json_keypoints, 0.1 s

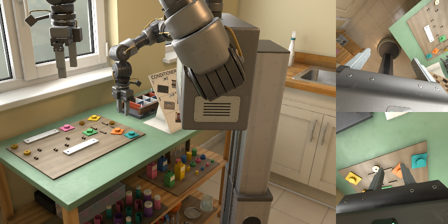R 367 -503 93, 0 0 -100, -70 71 0, 44. L 456 35 451, 0 0 -100, 0 -100 0, 110. Base. Camera 195 936 693, -3 -92 -38, -100 2 2
{"right": {"points": [367.1, -502.8, 212.9, 389.8, -525.6, 93.0, 345.1, -480.1, 92.8]}, "left": {"points": [456.4, 34.8, 571.2, 456.4, -30.2, 451.1, 456.3, 99.8, 451.2]}, "base": [0.0, 0.0, 0.000]}

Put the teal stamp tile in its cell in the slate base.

{"right": {"points": [353.5, -455.4, 205.6, 375.7, -478.7, 85.7, 331.8, -432.5, 85.5]}, "left": {"points": [455.8, 34.7, 571.5, 455.8, -30.3, 451.4, 455.8, 99.7, 451.5]}}
